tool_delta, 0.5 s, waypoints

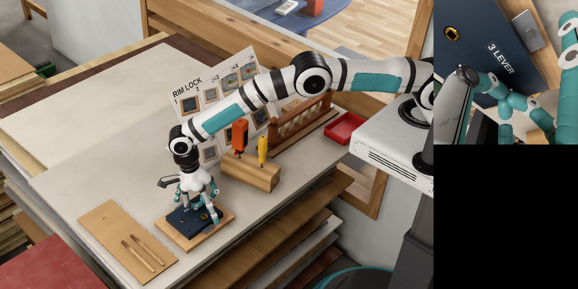R -46 1257 1210, 23 97 -7, 69 -11 71, 2, tips 0 -10 133, 93 -31 144, 5 7 132, -5 6 132, -92 -30 144. Base. Camera 1303, 0 64 77, 100 0 0

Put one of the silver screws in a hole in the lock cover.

R500500501500500500498t500504496i501500499m499496498r501499499l501500500 B500500500
